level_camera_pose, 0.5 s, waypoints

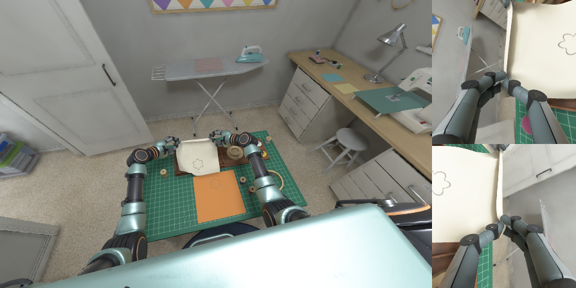R -20 629 518, -70 50 51, -13 -79 60, 0, tips 0 -7 147, 12 2 147, -12 2 148. L -214 628 479, 45 50 74, 12 79 -60, 0, tips 0 4 145, 12 -4 146, -12 -6 146. Base. Head -12 53. Camera 1587, 0 80 60, 100 0 0
R495657380430550551487421560000t500500500i500500500m500500500 L447657370545550574512579440000t500500500i500500500m500500500 B500500500 E500500

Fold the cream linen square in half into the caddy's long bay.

R494659384430550551487421560000t500510495i500491496m500491496 L445659374545550575513579440000t500493497i500504498m500505498 E501500
